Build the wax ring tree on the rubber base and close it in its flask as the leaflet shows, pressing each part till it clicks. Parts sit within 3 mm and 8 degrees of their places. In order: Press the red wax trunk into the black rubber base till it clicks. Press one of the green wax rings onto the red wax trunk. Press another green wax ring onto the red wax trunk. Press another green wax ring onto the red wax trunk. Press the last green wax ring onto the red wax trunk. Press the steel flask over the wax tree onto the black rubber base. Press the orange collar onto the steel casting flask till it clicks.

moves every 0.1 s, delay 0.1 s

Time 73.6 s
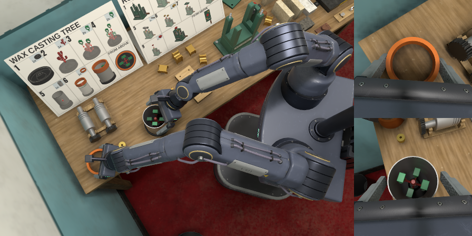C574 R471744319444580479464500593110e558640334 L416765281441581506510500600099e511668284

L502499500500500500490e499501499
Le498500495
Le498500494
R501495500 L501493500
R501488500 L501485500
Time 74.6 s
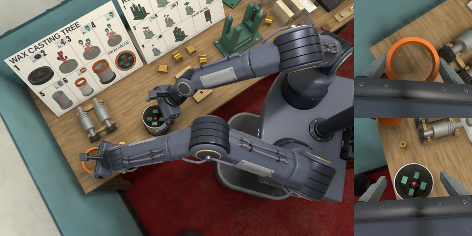C574 R471732319444580479464500593110e565636329 L416749281441581506510499600099e516657284

R496450512 L529458520499501500500
R494452518500501500500 L539473527499502500500
R491456524500502500500 L544487531500502500500
R487464533500504500500 L547496533500502500500
R485473540500506500500 L548499533500502500500
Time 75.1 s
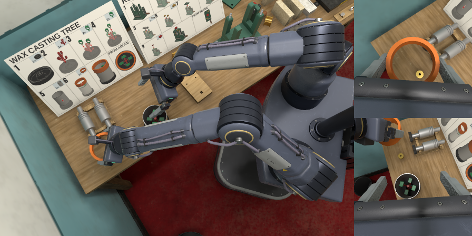C574 R467707327444580480466500594110e573630329 L431731292441581507512500599099e531640291

R484481542500507500500 L548499533500503500500
R485486541500507501500 L549499534
R487491534500506501500 L547499532500502500500
R490493528500505501500 L544500530500502500500
R493495519500503500500 L537500525500502500500
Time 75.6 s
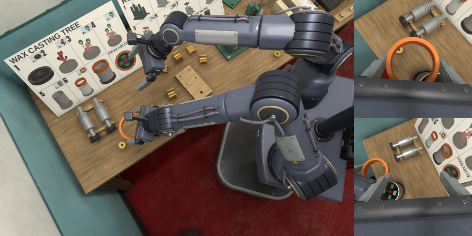C574 R459698347442580486477500597110e567631336 L456731310441580510516500599099e549631300

R496496513500502500500 L531499521
R498498507 L522499515499501499500
L515500510
L508500505500501500500
hold
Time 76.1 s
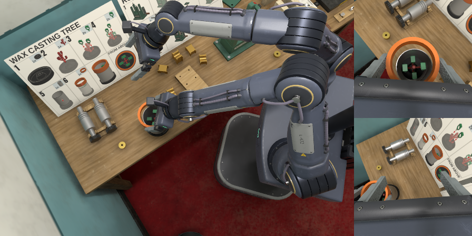C574 R456696353441580488480500598110e564632339 L470731320442581510518500598099e560629307

hold
L501499500
hold
hold
R501499499
hold
hold
R501499499
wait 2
L502503500
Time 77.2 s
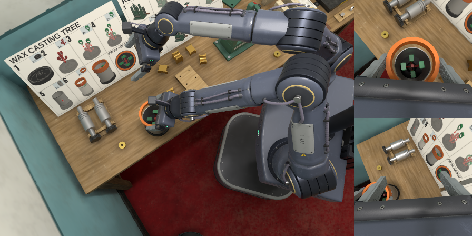C574 R456696353441580488480500598110e565632338 L471731320442581511519500598099e560628306

L502506501
L502507501
L501506501
L502504500500502500500
L502502500500503500500
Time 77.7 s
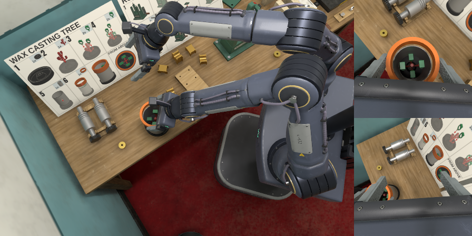C574 R456696353441580488480500598110e565632338 L471734320442581511519500598099e559629307

L501501499500503500500
L501501500500503500500
L501501500500504500500
L501501501500506500500
L501501500501505500500
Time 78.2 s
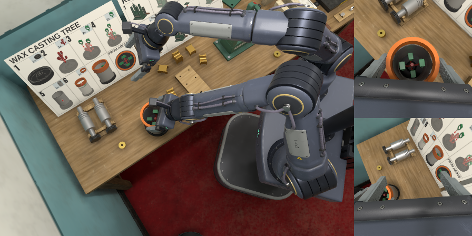C574 R456696353441580488480500598110e565632338 L471735321443581514524500597099e555628302

L501501500501505500500
L501501500500505500500
L501501500500506500500
L501500500500505500500
L501501500500504500500
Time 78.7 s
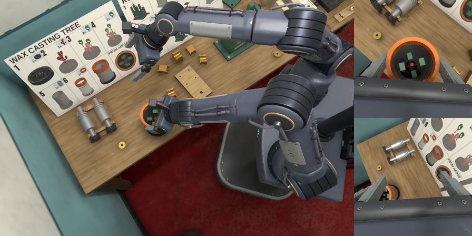C574 R456696353441580488480500598110e565632338 L471736321444581520534500594099e549627293

L502503501500503500500
L501505500
L501506500
L501505500
L501504500
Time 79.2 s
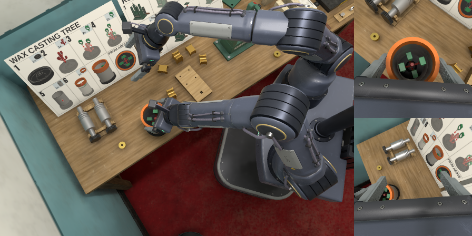C574 R456696353441580488480500598110e565632338 L471738321445580523538500593099e546627290

R501500500
L501502500
L501500500
L501499500
L502497500
L502495500
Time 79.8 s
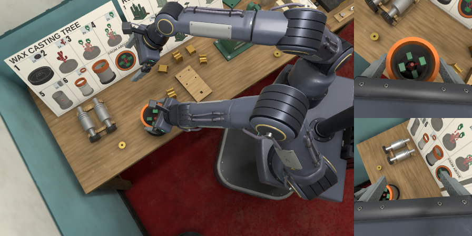C574 R456697353441580488480500598110e564632338 L471738321445581523538500593099e546627290

L501493500
hold
hold
L501497500
hold
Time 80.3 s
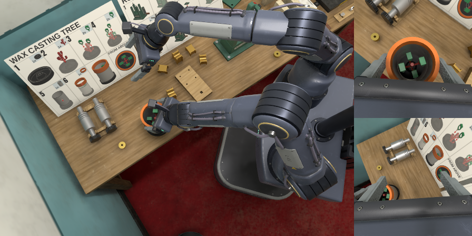C574 R456696353441580488480500598110e565632338 L471737321446581523538500593099e547627290

hold
L501500500
L501503500500500501514
hold
L502499500500500500500
hold
L502499500
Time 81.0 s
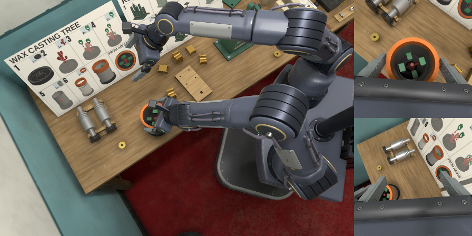C574 R456696353441580488480500598110e565632338 L471738321445580523538500593110e546627290

L502494500
L502487500
L502478499
L503470499
L510465496
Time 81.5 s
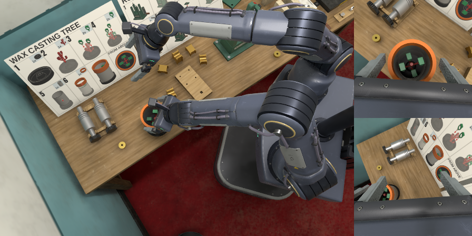C574 R456696353441580488480500598110e565632338 L471733321445581523538500593110e551625291

L519463492
L526468488
L527474487
L524481489e532491497
L520485491e528495501
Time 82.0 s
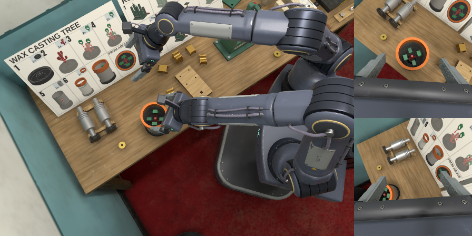C574 R456696353441580488480500598110e565632338 L481716316445581523538500593110e570617288

L515489494
L510493496
L505496498
hold
hold
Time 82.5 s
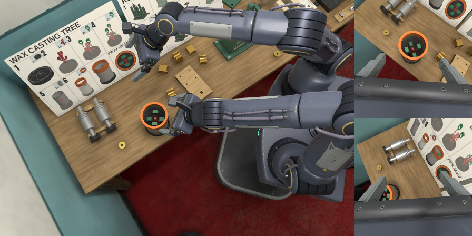C574 R456696353441580488480500598110e564632338 L487711314445581523538500593110e579615287

hold
hold
hold
hold
hold
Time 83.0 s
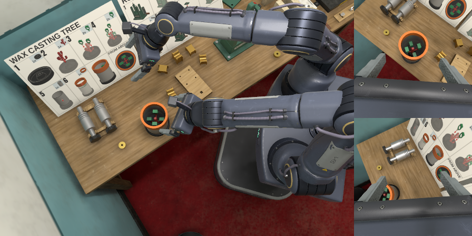C574 R456696353441580488480500598110e564632338 L487711314445581522538500593110e579615287

hold
hold
hold
hold
hold
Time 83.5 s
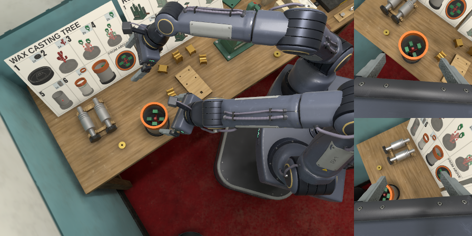C574 R456696353441580488480500598110e564632338 L487711314445581522538500593110e579615287

done
